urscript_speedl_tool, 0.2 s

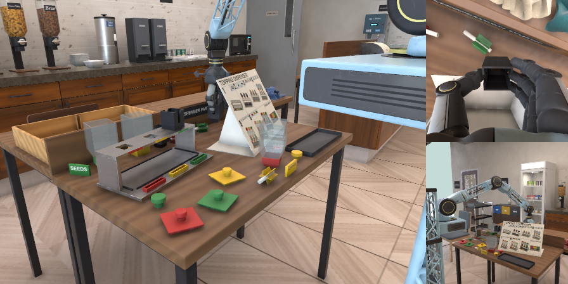R 12 295 1344, 0 100 2, 42 -2 91, 47, tips 0 -36 175, 30 35 178, 0 34 178, -30 35 178. Base. Camera 409, 0 33 95, 100 1 0

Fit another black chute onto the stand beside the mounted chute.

speedl(in_tool([-0.035, -0.240, -0.121, 0.01, -0.02, -0.71]), a=5)
rq_move(203)
set_thumb([0.000, -0.006, 0.005])
set_index([0.000, 0.005, 0.001])
set_middle([0.000, 0.005, -0.003])
set_ring([0.000, 0.000, 0.000])
set_base([0.000, 0.000, 0.00])
